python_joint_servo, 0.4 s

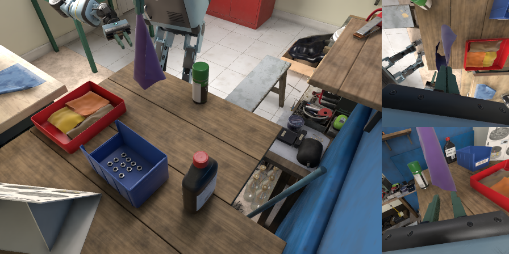R joints 83 44 -79 133 9 -39 58, 455 3 159, 58 77 -27, 80 -60 -1, 25. L joints 141 26 -85 71 112 -108 109, 552 158 373, -3 -10 -99, 85 -52 3, 2. Torso joints 402. Base. Camera 1281 628 750, -61 -24 -75, -36 93 -1
right.servo_j([1.446, 0.765, -1.373, 2.322, 0.151, -0.673, 1.004])
right.gripper.move(0.025)
left.servo_j([2.461, 0.461, -1.490, 1.238, 1.951, -1.878, 1.897])
left.gripper.move(0.002)
torso.move(0.402)
base.move(0.000, 0.000, 0.000)

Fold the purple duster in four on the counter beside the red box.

right.servo_j([1.424, 0.744, -1.356, 2.282, 0.116, -0.637, 1.008])
left.servo_j([2.511, 0.460, -1.574, 1.251, 2.003, -1.846, 1.722])
left.gripper.move(0.001)
